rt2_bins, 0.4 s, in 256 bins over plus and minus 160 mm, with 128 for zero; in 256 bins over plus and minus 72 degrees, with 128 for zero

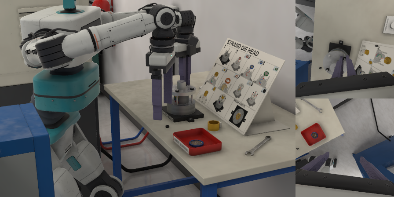R 479 -345 225, 0 0 -100, 0 -100 0, 128. L 444 238 120, 0 0 -100, 58 81 0, 12. Base. Camera 762 -1642 706, -23 92 -32, 97 24 -2

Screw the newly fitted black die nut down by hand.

0 128 128 128 128 128 128 0 128 128 128 128 128 127 200 128 128 128
